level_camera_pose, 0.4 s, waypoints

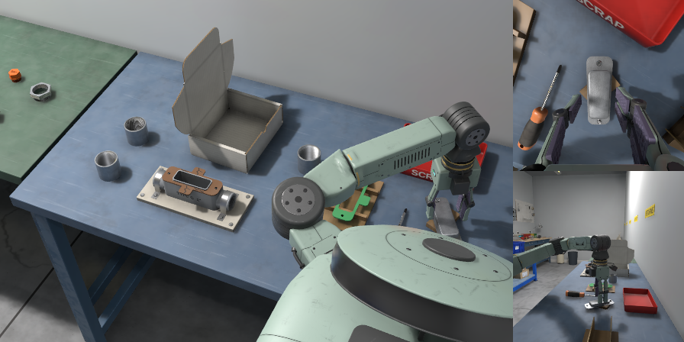R 349 1195 1004, 0 100 0, 100 0 9, 56. Base. Camera 1249, -3 72 69, 100 5 0
R587799501500600500600500509056 B500500500

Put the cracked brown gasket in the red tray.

R570792504498599510598500522099
